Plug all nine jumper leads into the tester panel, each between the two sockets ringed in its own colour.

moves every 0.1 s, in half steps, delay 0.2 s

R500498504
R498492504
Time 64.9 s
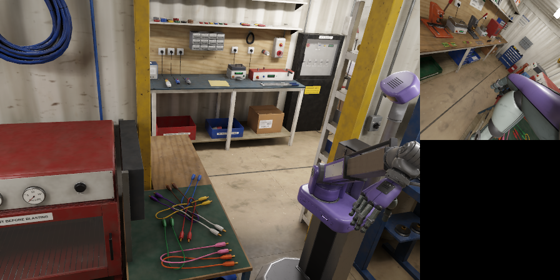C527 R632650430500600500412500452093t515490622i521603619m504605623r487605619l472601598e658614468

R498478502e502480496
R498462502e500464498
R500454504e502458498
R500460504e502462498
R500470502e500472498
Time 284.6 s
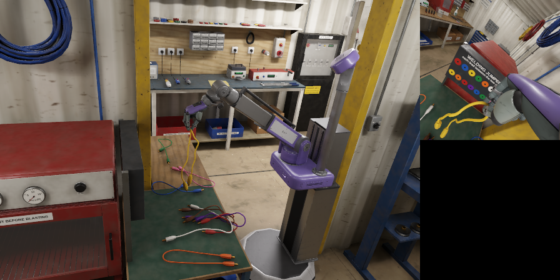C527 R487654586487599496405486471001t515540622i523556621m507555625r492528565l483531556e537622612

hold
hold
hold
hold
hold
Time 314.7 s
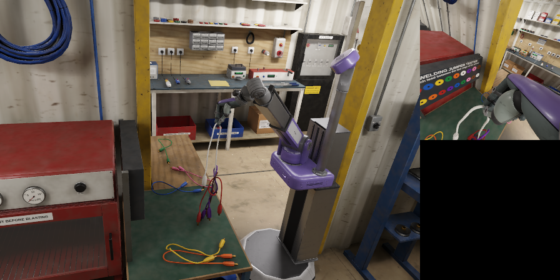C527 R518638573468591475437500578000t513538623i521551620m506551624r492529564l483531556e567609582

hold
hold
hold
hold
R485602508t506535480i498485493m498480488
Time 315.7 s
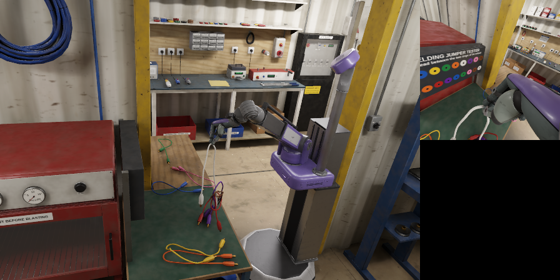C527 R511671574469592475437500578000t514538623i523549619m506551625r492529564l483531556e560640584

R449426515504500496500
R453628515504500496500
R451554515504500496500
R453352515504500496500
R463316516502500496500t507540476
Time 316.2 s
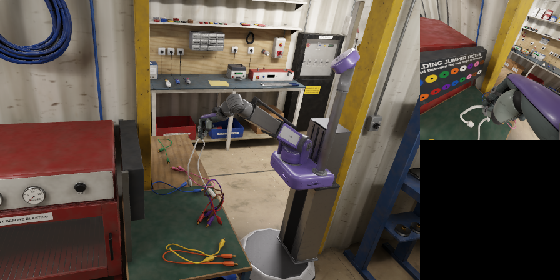C527 R498670577473594478437500578000t514538623i523548619m507551625r492529564l483531556e546633584

R473432513504500496500
R480516506
R490532505504500498500
R499522506
hold
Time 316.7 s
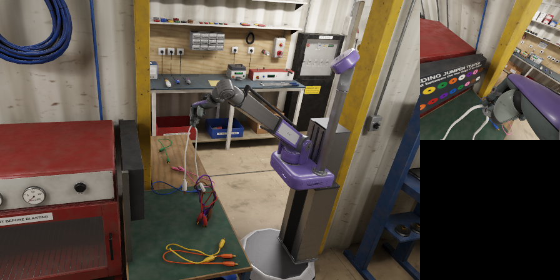C527 R490647579477595481437500578000t514539623i523548619m507551625r492529564l483531556e538614584

hold
hold
hold
hold
R502496504
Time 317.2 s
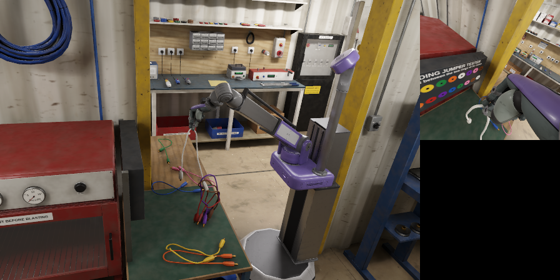C527 R490649579477596482437500578000t514539623i523548619m507551625r492529564l483531556e537616584

hold
hold
hold
R502496504
hold
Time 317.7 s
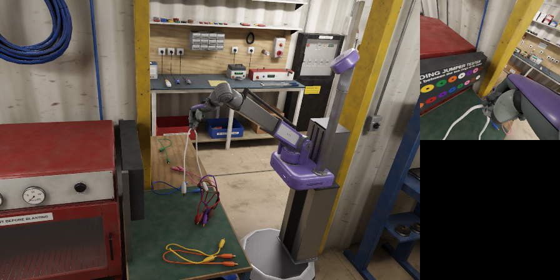C527 R490649579477596482437500578000t514539623i523548619m507551625r492529564l483531556e537615584

hold
hold
hold
hold
hold
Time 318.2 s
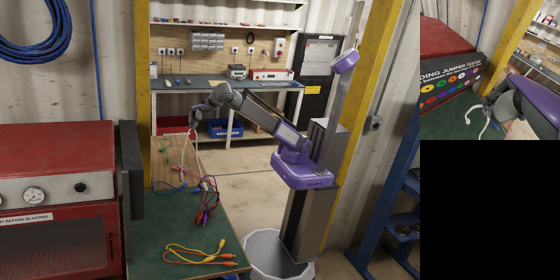C527 R490649579477596482437500578000t514539623i523548619m507551625r492529564l483531556e537615584

hold
hold
hold
hold
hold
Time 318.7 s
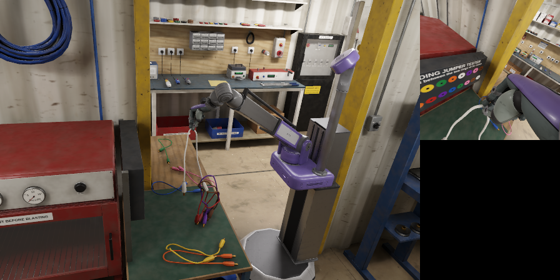C527 R490649579477596482437500578000t514539623i523548619m507551625r492529564l483531556e537615584

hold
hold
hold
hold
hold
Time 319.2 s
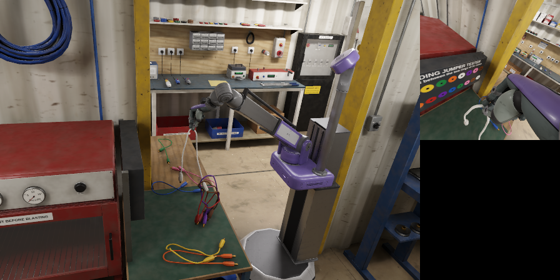C527 R490649579477596482437500578000t514539623i523548619m507551625r492529564l483531556e537615584

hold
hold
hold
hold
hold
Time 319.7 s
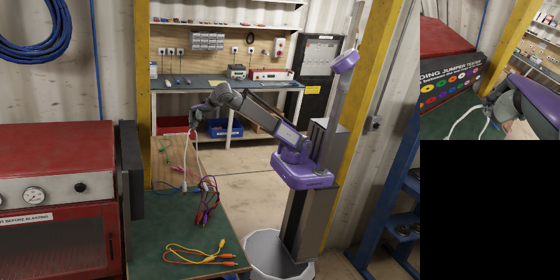C527 R490649579477596482437500578000t514539623i523548619m507551625r492529564l483531556e537615584

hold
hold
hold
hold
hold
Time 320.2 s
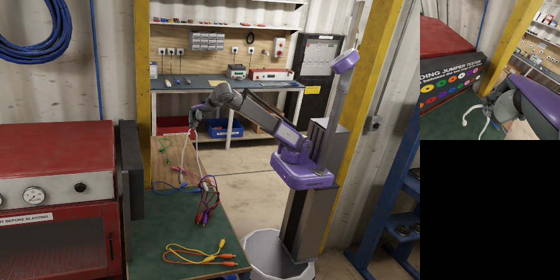C527 R490649579477596482437500578000t514539623i523548619m507551625r492529564l483531556e537615584

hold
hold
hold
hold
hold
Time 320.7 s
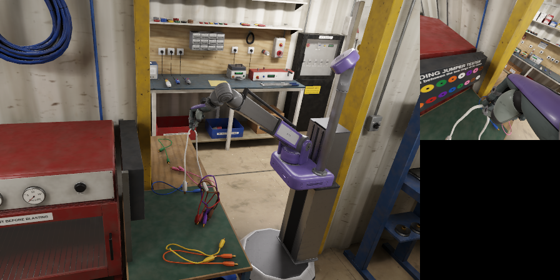C527 R490649579477596482437500578000t514539623i523548619m507551625r492529564l483531556e537615584

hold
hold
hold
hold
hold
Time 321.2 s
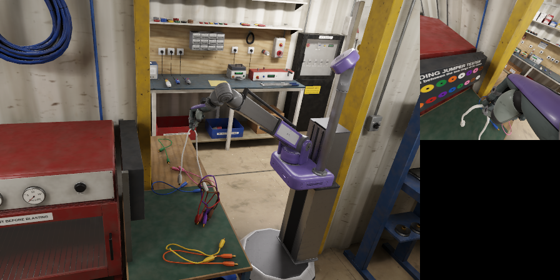C527 R490649579477596482437500578000t514539623i523548619m507551625r492529564l483531556e537615584

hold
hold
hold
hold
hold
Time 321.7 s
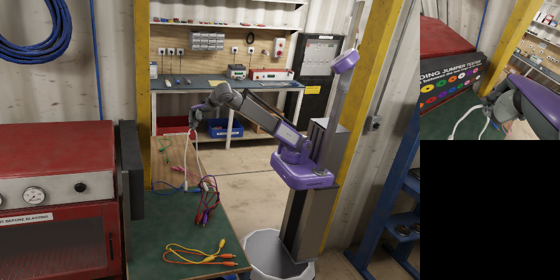C527 R490649579477596482437500578000t514539623i523548619m507551625r492529564l483531556e537615584

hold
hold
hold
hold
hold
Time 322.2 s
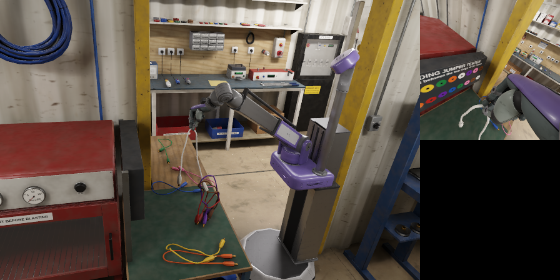C527 R490649579477596482437500578000t514539623i523548619m507551625r492529564l483531556e537615584

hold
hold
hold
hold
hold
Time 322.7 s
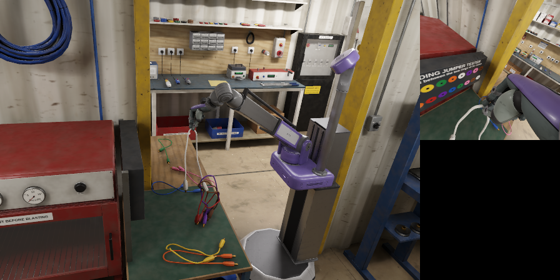C527 R490649579477596482437500578000t514539623i523548619m507551625r492529564l483531556e537615584

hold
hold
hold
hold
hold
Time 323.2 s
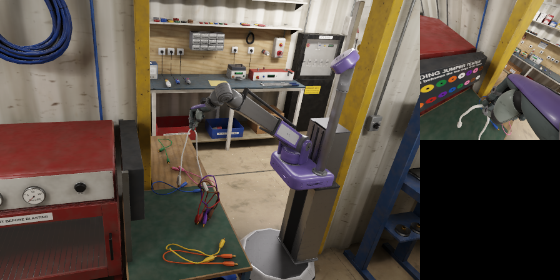C527 R490649579477596482437500578000t514539623i523548619m507551625r492529564l483531556e537615584

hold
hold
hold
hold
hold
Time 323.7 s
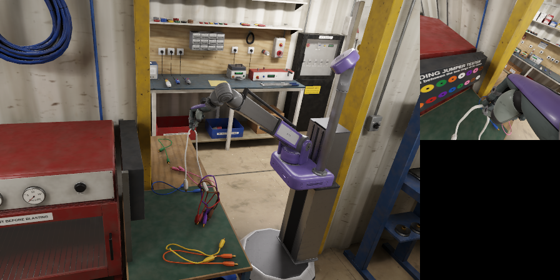C527 R490649579477596482437500578000t514539623i523548619m507551625r492529564l483531556e537615584

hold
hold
R495494515t506539478i495487494m497479487
R487492527t506537479i496488494
R471490551498500502500t506536480m497480488
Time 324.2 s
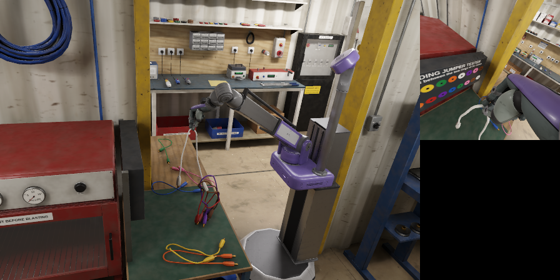C527 R490649579477596482437500578000t514539623i524548619m507551625r492529564l483531556e537615584

R459488574t505535481
R451486601496500504500t506534482m498481489
R453486621496500504500i497488495
R460488632496500504500m498482489
R468492632497500506500t506533482
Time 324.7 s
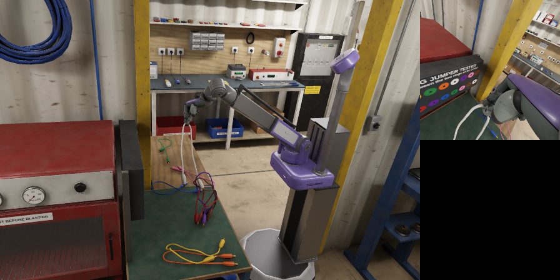C527 R480647596476595480437500578000t513539624i522549619m506551625r492529564l483531556e529614602

R479496619497500506500t505533483i497489495
R490496603497500506500
R497496575
R501496548498502504500
R502496522
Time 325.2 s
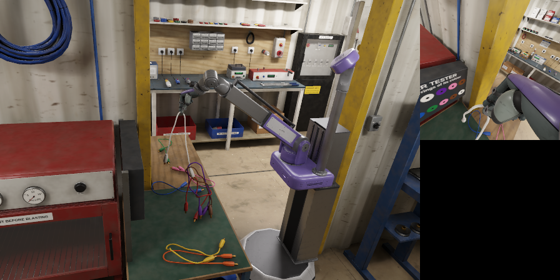C527 R473646625472593477437500578000t513539624i521549619m506551625r492529564l483531556e527615628

hold
hold
hold
hold
hold
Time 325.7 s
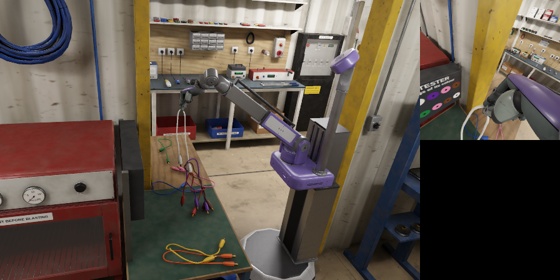C527 R473646629470593477437500578000t513539624i521549619m506551625r492529564l483531556e527616630

hold
hold
hold
hold
hold
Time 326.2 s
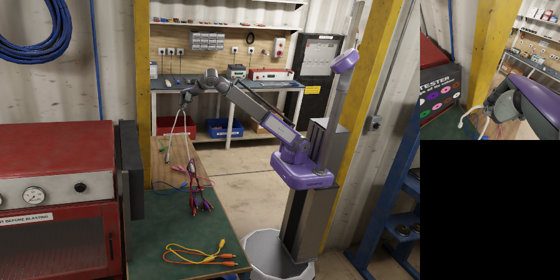C527 R473646629470593477438500578000t513539624i521549619m506551625r492529564l483531556e527616630

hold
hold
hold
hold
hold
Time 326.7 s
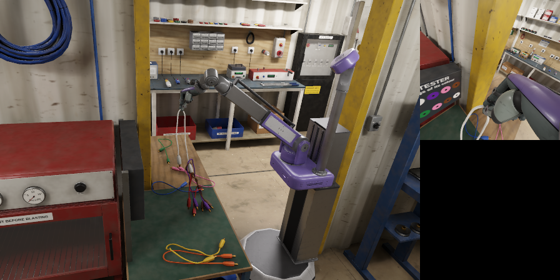C527 R473646629470593477438500578000t513539624i521548619m506551625r492529564l483531556e527616630

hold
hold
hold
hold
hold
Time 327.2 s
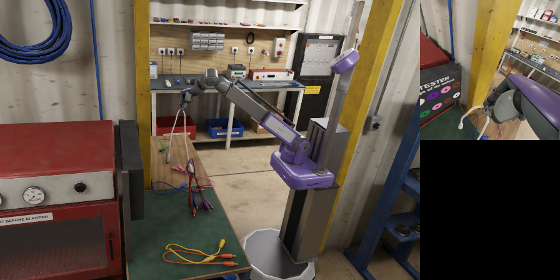C527 R473646629470593477438500578000t513539624i521549619m506551625r492529564l483531556e527616630

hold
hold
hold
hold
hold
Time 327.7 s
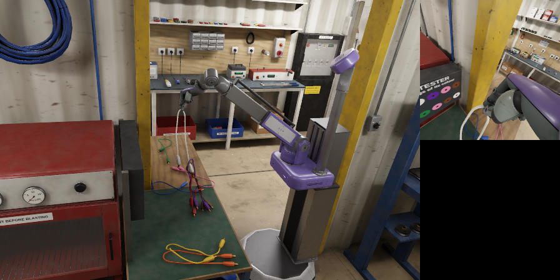C527 R473646629470593477438500578000t513539624i521548619m506551625r492529564l483531556e527616630

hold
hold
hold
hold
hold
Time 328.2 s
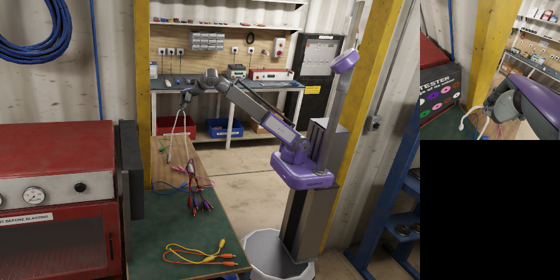C527 R473646629470593477438500578000t513539624i521549619m506551625r492529564l483531556e527616630

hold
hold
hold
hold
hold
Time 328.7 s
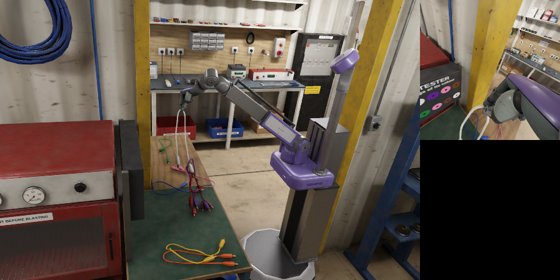C527 R473646629470593477438500578000t513539624i521548619m506551625r492529564l483531556e527616630

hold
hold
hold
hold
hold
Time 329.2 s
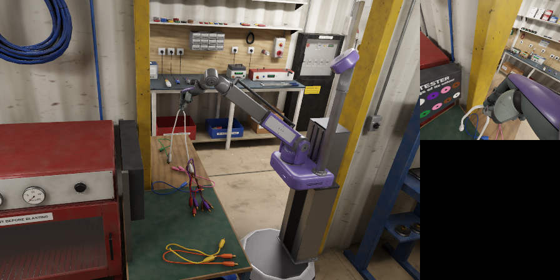C527 R473646629470593477438500578000t513539624i521549619m506551625r492529564l483531556e527616630

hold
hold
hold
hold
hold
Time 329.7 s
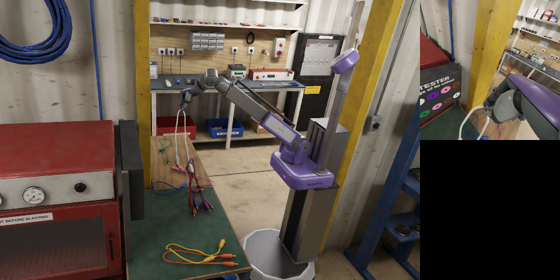C527 R473646629470593477438500578000t513539624i521548619m506551625r492529564l483531556e527616630

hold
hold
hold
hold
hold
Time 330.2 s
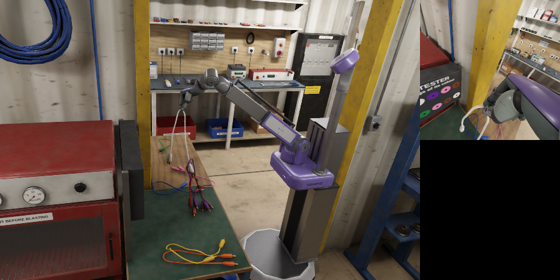C527 R473646629470593477438500578000t513539624i521549619m506551625r492529564l483531556e527616630

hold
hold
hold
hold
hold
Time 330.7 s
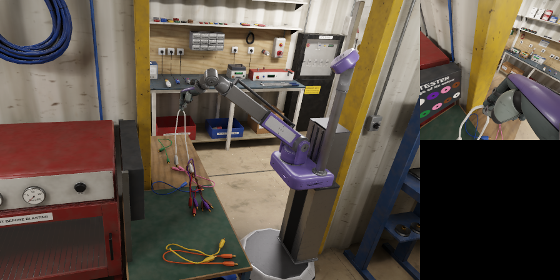C527 R473646629470593477438500578000t513539624i521549619m506551625r492529564l483531556e527616630

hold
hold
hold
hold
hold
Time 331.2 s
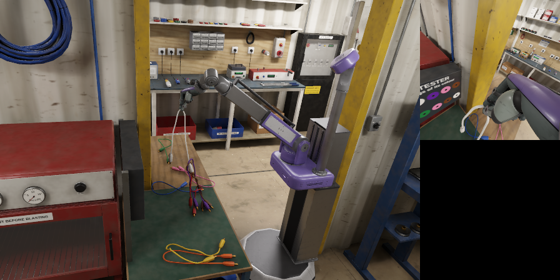C527 R473646629470593477438500578000t513539624i521549619m506551625r492529564l483531556e527616630

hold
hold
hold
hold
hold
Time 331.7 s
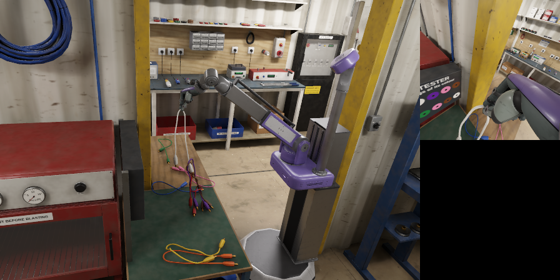C527 R473646629470593477438500578000t513539624i521549619m506551625r492529564l483531556e527616630

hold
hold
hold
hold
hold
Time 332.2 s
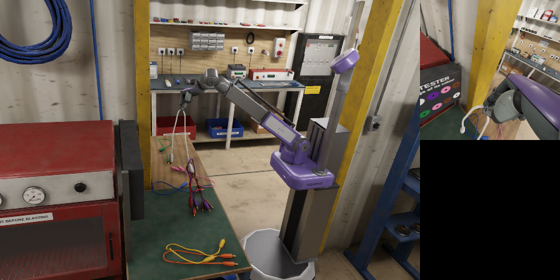C527 R473646629470593477438500578000t513539624i521549619m506551625r492529564l483531556e527616630

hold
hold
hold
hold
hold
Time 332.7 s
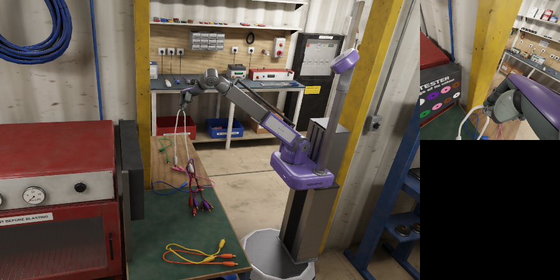C527 R473646629470593477438500578000t513539624i521549619m506551625r492529564l483531556e527616630

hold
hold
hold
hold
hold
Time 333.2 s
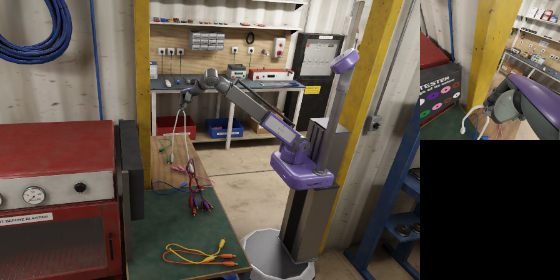C527 R473646629470593477438500578000t513539624i521549619m506551625r492529564l483531556e527616630

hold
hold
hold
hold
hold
